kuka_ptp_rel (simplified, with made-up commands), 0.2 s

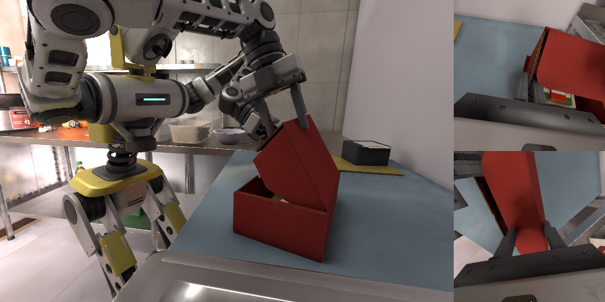R joints 117 14 -98 86 -84 83 -20, 499 -6 191, 37 1 -93, 93 3 37, 54. L joints 129 27 -129 132 -136 74 123, 476 118 130, 85 7 -52, 9 -100 2, 7. Torso joints 285. Base. Camera 637 -424 249, -53 81 -24, 83 55 1

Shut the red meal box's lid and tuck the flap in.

R: PTP_REL {A1 -0.09, A2 0.47, A3 0.12, A4 0.49, A5 -0.35, A6 -0.57, A7 -0.63}
R: GRIP(52.7)
L: PTP_REL {A1 1.95, A2 -0.04, A3 0.44, A4 2.08, A5 1.69, A6 0.76, A7 0.74}
L: GRIP(14.2)
